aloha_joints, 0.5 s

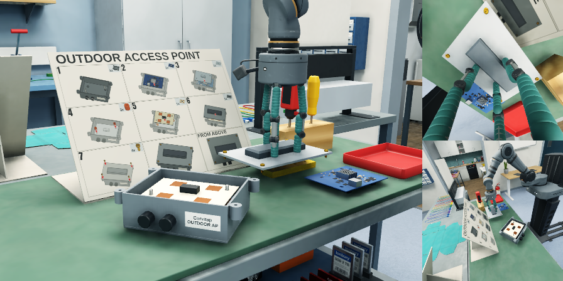R joints -10 12 35 109 -10 42 78, 571 21 77, -1 1 -100, 100 -1 -1, 62. Torso joints 801. Camera -75 696 314, 77 -59 -24, -60 -80 1
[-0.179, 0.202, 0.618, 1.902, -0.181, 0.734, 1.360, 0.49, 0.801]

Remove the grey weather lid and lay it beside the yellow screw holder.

[-0.191, 0.217, 0.697, 1.922, -0.150, 0.611, 1.393, 0.39, 0.801]
